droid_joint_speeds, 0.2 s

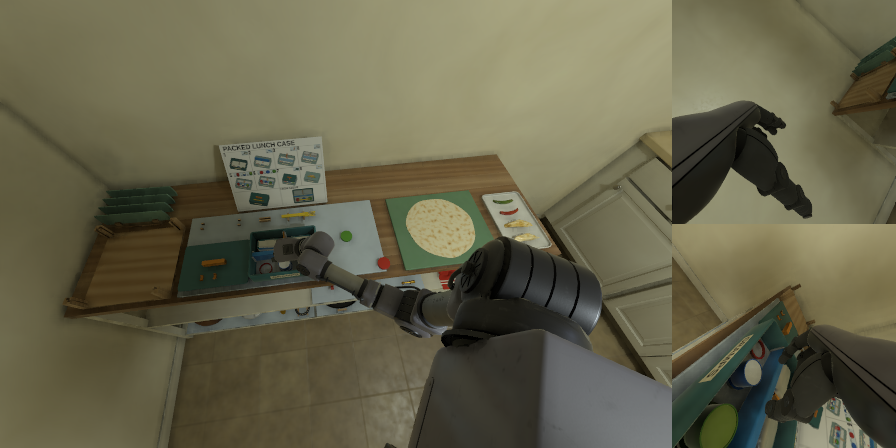R joints 0 5 91 17 -42 -52, 520 -296 124, 35 -29 -89, 77 62 10, 36, tips 14 11 124, 24 81 125, 5 43 74, -11 40 66, -27 38 59. L joints -32 8 139 153 41 -159, 386 239 296, 52 30 -80, -83 -7 -56, 96, tips 15 12 123, 26 -105 124, 5 -106 125, -16 -106 122, -40 -102 103. Torso joints 795. Base. Camera 191 -60 952, 23 -45 -86, -89 -46 0

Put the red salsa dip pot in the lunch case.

[-0.26, 0.86, 0.26, 1.58, -0.16, -0.77, 0.60, 0.000, 0.000, 0.000, 0.000, 0.000, 0.000, 0.000, 0.000, 0.000, 0.000, 0.000, 0.000, 0.000, 0.000, 0.000, 0.00, 0.02, 0.00, 0.00, 0.01, 0.02, 0.00, 0.000, 0.000, 0.000, 0.000, 0.000, 0.000, 0.000, 0.000, 0.000, 0.000, 0.000, 0.000, 0.000, 0.000, 0.000, 0.000, 0.000, 0.000, 0.00]
